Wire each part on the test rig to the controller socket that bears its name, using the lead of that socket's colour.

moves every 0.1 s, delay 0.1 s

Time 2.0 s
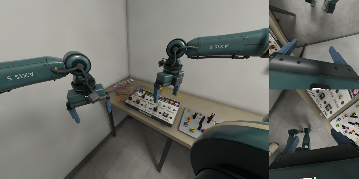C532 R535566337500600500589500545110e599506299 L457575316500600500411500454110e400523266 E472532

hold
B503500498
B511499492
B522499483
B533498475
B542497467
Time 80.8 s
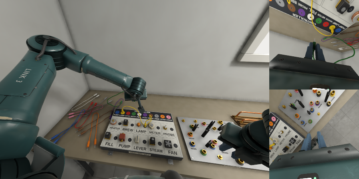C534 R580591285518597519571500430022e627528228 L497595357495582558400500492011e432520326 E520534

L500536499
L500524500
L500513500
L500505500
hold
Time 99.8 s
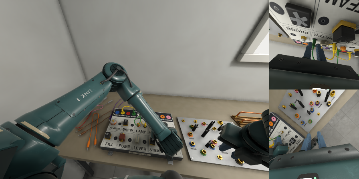C534 R580592285518597519571500430022e627528228 L533619326509569571401500513017e478537323 E520534

L498452490499500500527
L492452495497500501500
L482456500493501502500
L467468504486502504500
L453482505481503506500
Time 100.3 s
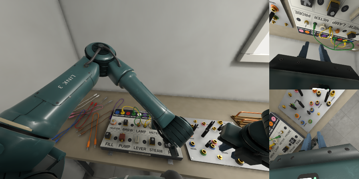C534 R580592285518597519571500430022e627529228 L528595322509573567401500514040e468521324 E520534

L445492504478503507500
L443498503476503507500
L441502503475503507500
L440505504475503507500
L441508504475503508500
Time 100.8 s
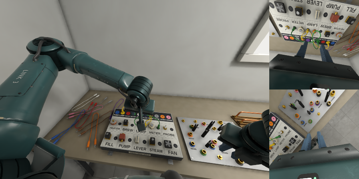C534 R580592285518597519571500430022e627529228 L500590324502595532402495521044e427520325 E520534

L441511503476503508500
L440514503476503508500
L439516503475504508500e465517482
L440519503475504508500e474516485
L441522504476503508500e482515489
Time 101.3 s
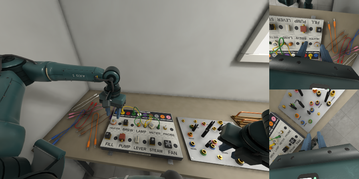C534 R580592285518597519571500430022e627529228 L471595326491599491404494529044e401531315 E520534

L441525504476503508500
L441527504476504507500
L443529504477504507500
L447530504479504507500
L457531504483503506500
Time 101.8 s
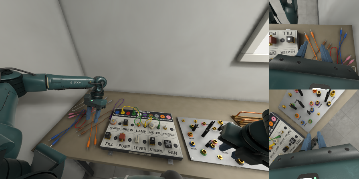C534 R580591285518597519571500430022e627528228 L439607328478583449407498537044e394539312 E520534

L467530503488502505500e512512510
L480524501494502504500
L491516500
L497508500
hold
